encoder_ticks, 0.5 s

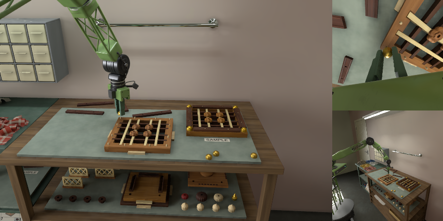R joints -16 63 85 0 33 21, 943 256 59, -1 0 -100, -8 -100 1, 23. Torso joints 816. Base. Camera 274 -727 625, 63 65 -42, 71 -70 -1
1864,2767,3012,2045,2419,2288,23,816,0,0,2048

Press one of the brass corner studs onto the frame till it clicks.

1863,2772,3012,2051,2408,2282,0,816,0,0,2048
